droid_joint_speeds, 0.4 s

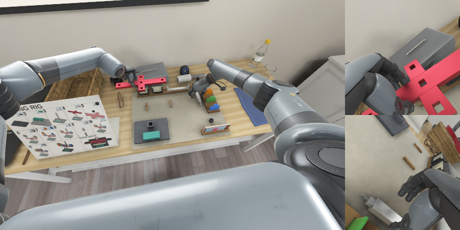R joints 53 43 -61 48 115 -60 -98, 644 -271 49, 17 -2 -99, -1 100 -2, 52, tips 17 12 123, 27 81 125, 6 81 125, -13 40 66. L joints 77 48 -89 68 -109 39 -130, 698 114 176, 0 -10 -99, -100 2 0, 29, tips 17 -23 124, 25 -69 124, 6 -68 124, -14 -43 56. Torso joints 724. Base. Head -10 58. Camera 119 -12 704, 52 -9 -85, -17 -98 0

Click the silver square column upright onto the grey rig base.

[0.03, -0.08, 0.05, -0.17, 0.03, -0.09, -0.10, 0.46, 0.000, 0.000, 0.000, 0.000, 0.000, 0.000, 0.000, 0.000, 0.000, 0.000, 0.000, 0.000, 0.00, 0.00, 0.00, 0.00, 0.00, 0.00, 0.00, 0.85, 0.000, 0.000, 0.000, 0.000, 0.000, 0.000, 0.000, 0.000, 0.000, 0.000, 0.000, 0.000, 0.000, 0.000, 0.000, 0.000, 0.00, 0.00]
